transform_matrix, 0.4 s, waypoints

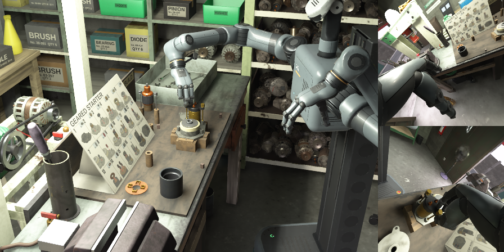R 544 -176 962, -1 4 -100, -21 98 4, 19, tips 17 29 123, 25 64 125, 6 65 125, -13 40 67. L 249 422 1176, 0 1 -100, -100 0 0, 96, tips 17 13 122, 29 -106 123, 6 -107 125, -18 -107 121. Base. Camera 676 1584 1848, -7 -87 -49, -100 8 -1
right matrix: -0.977 -0.214 -0.006 0.544 -0.214 0.976 0.042 -0.176 -0.004 0.042 -0.999 0.962; gripper: 0.019; thumb: 0.017 0.029 0.123; index: 0.025 0.064 0.125; middle: 0.006 0.065 0.125; ring: -0.013 0.040 0.067
left matrix: 0.000 -1.000 -0.004 0.249 -1.000 0.000 0.007 0.422 -0.007 0.004 -1.000 1.176; gripper: 0.096; thumb: 0.017 0.013 0.122; index: 0.029 -0.106 0.123; middle: 0.006 -0.107 0.125; ring: -0.018 -0.107 0.121
base: 0.000 0.000 0.000

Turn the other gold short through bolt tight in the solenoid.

right matrix: -0.977 -0.214 -0.005 0.544 -0.214 0.976 0.042 -0.176 -0.004 0.042 -0.999 0.963; gripper: 0.008; thumb: 0.017 0.035 0.123; index: 0.025 0.057 0.125; middle: 0.006 0.056 0.124
left matrix: 0.000 -1.000 -0.004 0.248 -1.000 0.000 0.007 0.422 -0.007 0.004 -1.000 1.176
